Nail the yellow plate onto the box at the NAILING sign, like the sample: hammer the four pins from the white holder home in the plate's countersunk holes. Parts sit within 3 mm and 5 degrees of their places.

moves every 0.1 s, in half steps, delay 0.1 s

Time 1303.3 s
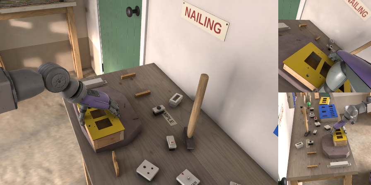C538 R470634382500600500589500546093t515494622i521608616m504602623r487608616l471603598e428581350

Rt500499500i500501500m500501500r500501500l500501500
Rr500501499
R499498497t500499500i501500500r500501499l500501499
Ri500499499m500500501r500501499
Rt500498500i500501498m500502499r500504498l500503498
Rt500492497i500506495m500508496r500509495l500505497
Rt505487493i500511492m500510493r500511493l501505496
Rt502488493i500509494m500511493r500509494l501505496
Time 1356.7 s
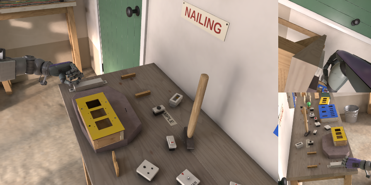C538 R440643441568526432573486567000t516543603i520552602m507534581r491530573l482531565e377621434

hold
hold
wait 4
R498500499
R498502499
hold
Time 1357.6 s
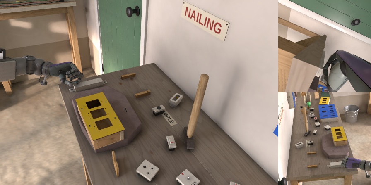C538 R440644441568526432573486567000t516543603i520552602m507534581r491530573l482531565e377621434

hold
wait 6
Rt502501499i501497498m500500501r500500501l501500502
Rt502498501i500502500m500501503r500501502l500501502
Rt501493503i499507502r500501503l500501502
Rt501492502i499509502m500502505r500501503l500501502
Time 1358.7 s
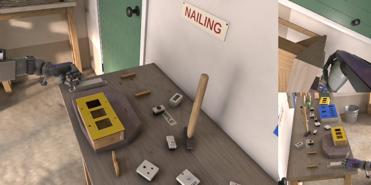C538 R440644441568526432573486567000t517542603i520553602m507535583r491531574l482532566e377622434

Rt500493501i499507501l500501502
Rt500497499r500500502l500501502
Ri499501500l500500503
Rl500500503
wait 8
R501488498
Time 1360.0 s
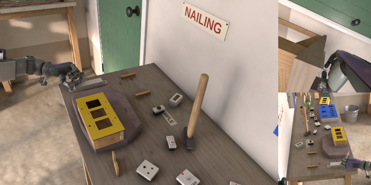C538 R440644441568526432573486567000t518535604i518561604m507536587r491531578l482532570e377622434

R501476498
R499462497505502503500
R499456497511502509500
R501456496518504517500
R502464497525504521500
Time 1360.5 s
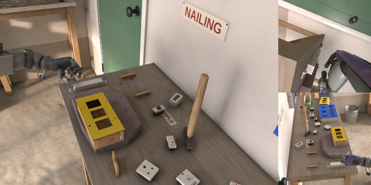C538 R440637442566532432574486566000t518535604i518561604m507536587r491531578l482532570e377615434

R502466497530504524500
R502468497531504523500
R502468497530504524500
R502472497530504524500
R502476497530506524500
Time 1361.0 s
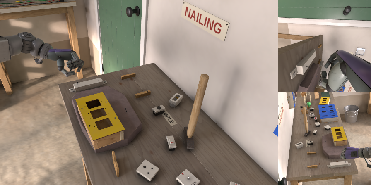C538 R440631442554560441579486559000t518535604i518561604m507536587r491531578l482532570e381598430

R501480496530506524500
R499484497530504524500
R499486497530504524500
R499488497531504523500
R501488498530506524500
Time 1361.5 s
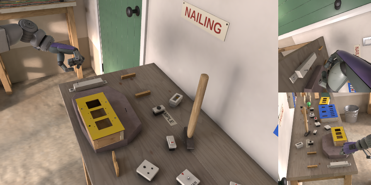C538 R439627442537583458584489553000t518535604i518561604m507536587r491531578l482532570e386585424

R502488497530504524500
R501488498530504524500
R501490496530504524500
R499490497530506524500
R501490496530504524500
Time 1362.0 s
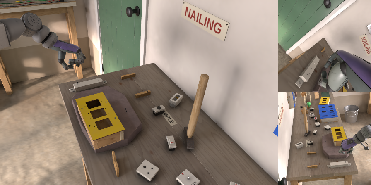C538 R439626443517596480588494547000t518535604i518561604m507536587r491531578l482532570e393577416

R501490496528504523500
R501492496524504518500
R499494497519504515500
hold
R501496498505500503500
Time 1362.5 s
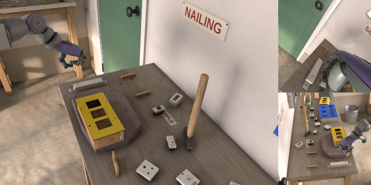C538 R438624443501600499590500543000t518535604i518561604m507536587r491531578l482532570e399573408

hold
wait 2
Rt500499501i500501502
Rt500492507i498510510
R499498497t501476517i496526516
Rt499464517i497534512
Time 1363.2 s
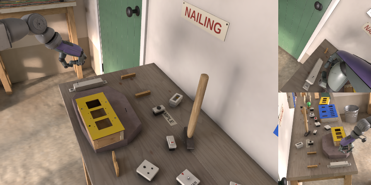C538 R439624443500600500590500543002t518533605i518564607m507536587r491531578l482532570e400573408

Rt500466511i499529505
Rt499478503
Rt500488499i501509498
Rt499495499
Rt497498499
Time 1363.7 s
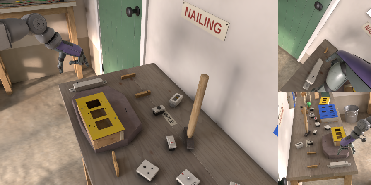C538 R438624443500600500590500543061t517493622i515601619m507536587r491531578l482532570e399573408

R499502497t498504500i500496501
R499512497t499508500i500492502
R499522497t500510500i500490502
R499532497t500511500i500493502
R499538497t499511500
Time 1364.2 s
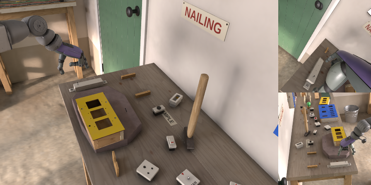C538 R438627443500600500590500543053t516498622i516596620m507536587r491531578l482532570e399575407

R499540497t499511500i499497501
R500534500t499510500i499495501
R499528497t500507500i499492501
R499516497t500505500i500490501
R499508497t500504500i500489501
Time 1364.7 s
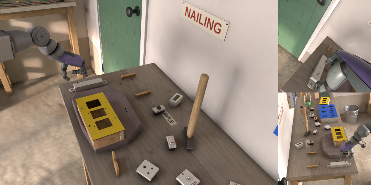C538 R438636443500600500590500543034t515513622i515588622m507536587r491531578l482532570e400583408

Rt500504500i500489500
Rt500504500i500489500
Rt500505500
Rt500506500i500493500
Rt500506500i500492500
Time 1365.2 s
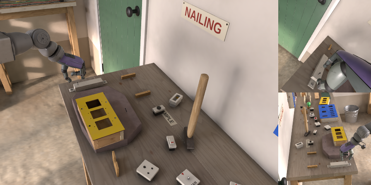C538 R438637443500600500590500543020t515519622i515572623m507536587r491531578l482532570e399584408

Rt500507500i501490499
Rt501508500i501495499
Rt501510500i501495499
Rt500502499i500497499
Rt501510496i502487497m500499497r500499497l501499498
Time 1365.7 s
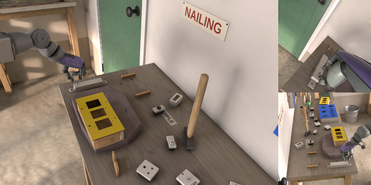C538 R438637443500600500590500543004t515530622i516562622m507536587r491531578l482532570e399584408

Rt499501500i499506501m499500500r500500499l500500501
Rt500502501i499506501l500500501
Rt499500502i499505501
Rt500504499i501492499
Rt502516493i503479494m501499496r500499496l501500497
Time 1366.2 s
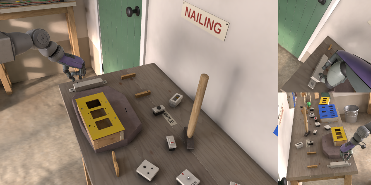C538 R438637443500600500590500543000t515534622i516562622m506536586r491531578l482532570e399584408

Rt500501500i499506501m501500500r499500500l500500501
Ri499509502m500500501r500500501
Ri499507502
hold
Rr500500499
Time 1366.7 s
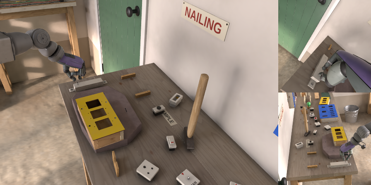C538 R438637443500600500590500543000t515537622i516560622m506536587r491531579l481532571e399584408

R501504498
R501512498
R502518497
R501516496
hold
R499502497
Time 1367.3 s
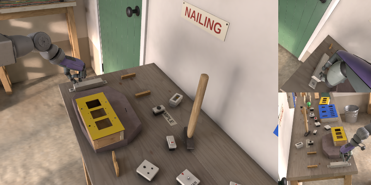C538 R439640443500600500590500543000t515537622i516560622m506536587r491531578l481532571e400586408

hold
hold
hold
R498498499
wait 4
R498500499e501502503
R498506499
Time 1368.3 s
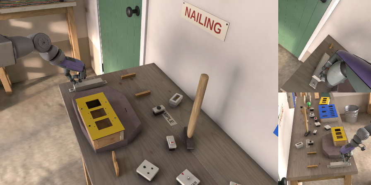C538 R439641443500600500590500543000t515537622i516560622m506536587r491531578l481532571e400587408

R501512498e501514503
R501506498
hold
hold
hold
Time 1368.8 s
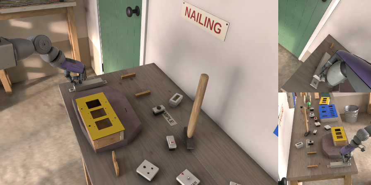C538 R438643443500600500590500543000t515536622i516560622m506536587r491531578l481532571e400589408

hold
Rt500502500i500497499
Rt500504500i501495499
Ri500497499
Rt500504500i500499500
Rt500504500i500498500
Rt500505500i500499500
Ri501497499
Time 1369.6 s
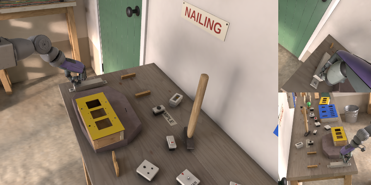C538 R438643443500600500590500543000t515539622i517556621m506536587r491531578l481532571e400589408

Rt500504498l501501500
Rt501509496i501494498m500499497r500499497l501500498
Rt501513494i501490497m501498496r500499496l502499496
Rt501511496i501492498m501498496r500499496l502499496
Rt500507498i501496499m500498496r500499496l502500496
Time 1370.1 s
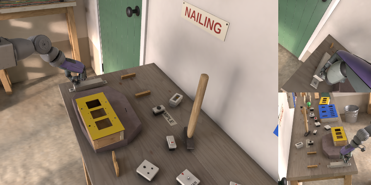C538 R438643443500600500590500543000t516543621i518551620m506537586r491531576l482532569e400589408

Rt500506498i501497499m500498496r500499496l502499496
Rt499507498m500498496r500499496l501499496
Rt500508498i500497499m500498496r500499496l500500497
Rm500498496l500501499
Rm500498496r500500497
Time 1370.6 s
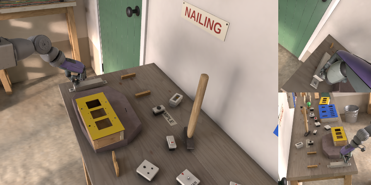C538 R438643443500600500590500543000t516542622i518550619m506536583r492529571l483530562e400589408

Rm501499496
Ri501497499m501498496
Rt500509497
hold
hold
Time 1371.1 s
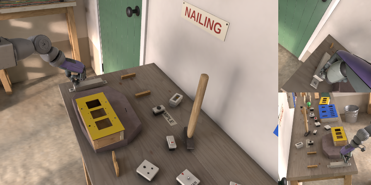C538 R438643443500600500590500543000t516542622i518550620m506536580r492529570l483531561e400589408

hold
Rm500499498
Rt500505498i500499500m500499499r500501500l500500502
Rt500498499i499505501m500500503r500501503l500501504
Rt499493499i498509502m500500505r499502507l499501508
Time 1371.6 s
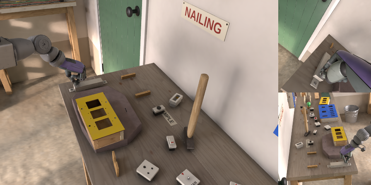C538 R438643443500600500590500543000t516543622i518551620m506536581r492529570l483531561e400589408

Rt499493500i498509502m500501505r499501507
Rm500501504l500501505
hold
Rt500498500l500500502
hold
hold
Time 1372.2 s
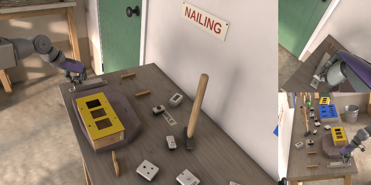C538 R438643443500600500590500543000t515536622i516560622m506536586r491531578l482532570e400589408

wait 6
R499496497e499496502
R499486497
R499476497e499478502
R499476497e501476503
hold
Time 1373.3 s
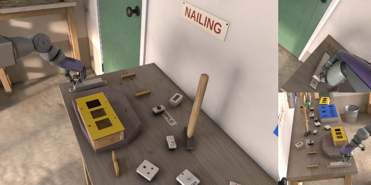C538 R438641443500600500590500543000t515535622i516560622m506537586r491531579l482532570e400587408

hold
hold
R501496498
hold
hold
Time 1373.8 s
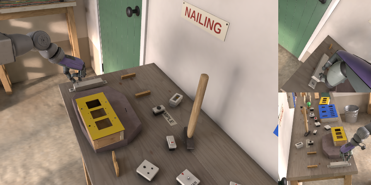C538 R438639443500600500590500543000t515535622i516560622m506537586r491531579l482532570e400585408

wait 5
R501502496
R502504494
R503504495
R503504495
hold
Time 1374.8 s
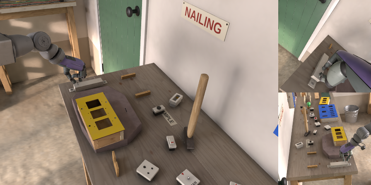C538 R439640443500600500590500543000t515535622i516560622m506537586r491531579l482532570e400586407

R501500496
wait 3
R498498499
R497498501
hold
hold
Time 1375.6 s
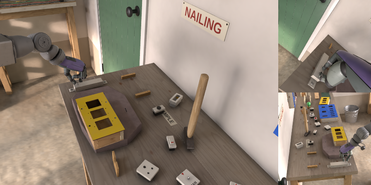C538 R439640442500600500590500543000t515535622i516560622m506537586r491531579l482532570e400586407

R499498497
hold
hold
R499500497
R499506497e499508502
R499510497
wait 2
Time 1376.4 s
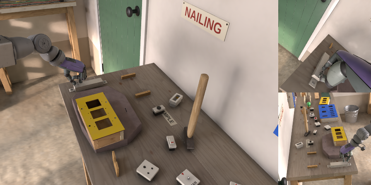C538 R439642442500600500590500543000t515535622i516560622m506537586r491531579l482532570e400588407

hold
Rt500501500i500499500
Rt500505500i501495499
hold
Rt500505500i501495499
Rt500504500i501496499
Rt500504500i500496499
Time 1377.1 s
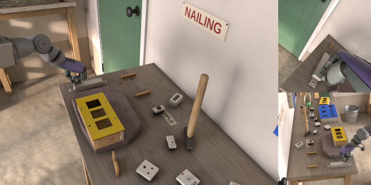C538 R439642442500600500590500543000t515539622i517556621m506537587r491531579l482532570e400588407

Rt500504498m500499499r500500499l501500500
Rt501506497i501495499m500498496r501499496l501500497
Ri501496499l502499496
Rt501508497i501494498m500498496r500499496
Rm500498496r500499496l501499496
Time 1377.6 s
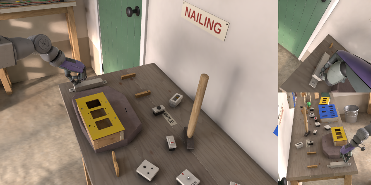C538 R439642442500600500590500543000t515539622i518554621m506536584r492530576l482531568e400588407

Rm500498496r500499496
Rt500506498i500497499m500498496r500499496
Rm501499496r500500497
Rl500501500
Ri501496499r500500498
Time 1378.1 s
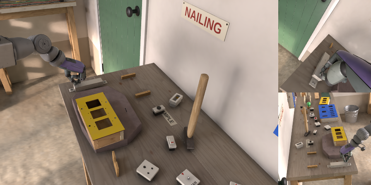C538 R439642442500600500590500543000t515539622i517554620m506534580r492529572l483530563e400588407

hold
hold
hold
hold
hold
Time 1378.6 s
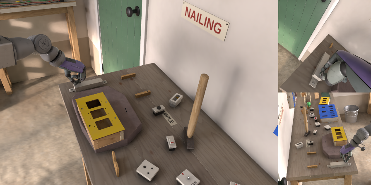C538 R439642442500600500590500543000t515540622i517554621m507534579r492529571l483531563e400588407

hold
hold
hold
R500498500
R499498502
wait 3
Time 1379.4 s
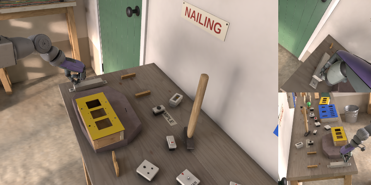C538 R439642443500600500590500543000t516540622i518553620m507534579r492529571l483531563e400588408

hold
Rt500507498i500497499r500500498
Ri500496499m500499498r500500497l501500500
Rm500499497l501500499
Rt500508497i501494498m500499496r500500497
Rt500510496i501493498m500499496r500500496l501500498
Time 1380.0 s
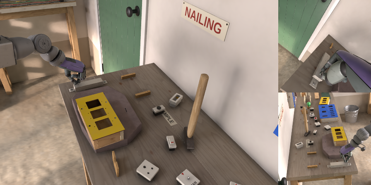C538 R439642443500600500590500543000t516541622i517552620m507534578r492529570l483531562e400588408

Rt500511495i501492497m500499496r500499496l501500497
Rt501511496i502491497m500499496r500500496
Rt501512495i502491496m500499496r500500496l501500498
Ri502490496m500499496
Rt501514494i501489495l500500499
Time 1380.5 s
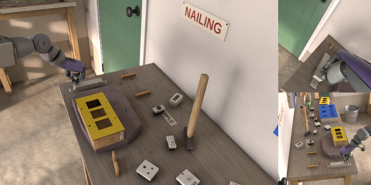C538 R439642443500600500590500543000t516542621i519550620m507533573r492529566l483531558e400588408

Rr499500498
Rt502514495
Rt503512496i501492497m501500500r499500500l500500501
Rt503505498i500499500m500501503r500500503l501500506
Rt502497499i498508502m500502511r500501509l500501510
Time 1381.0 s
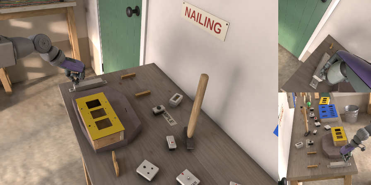C538 R439642443500600500590500543000t513541622i519549619m507533571r492529564l482531557e400588408

Rt502494500i497511503m499503513l500501511
Ri498512503
Ri498511502m500502507r499501503l500501505
Ri499503500r499501503
Ri500499500r499501503
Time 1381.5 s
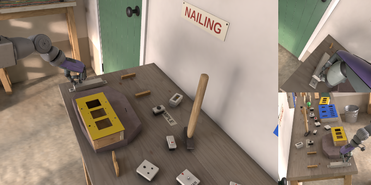C538 R439642443500600500590500543000t515536622i516561622m506536585r492530574l482532568e400588407

Rr500501502l501501502
hold
hold
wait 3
R499488497
R499476497
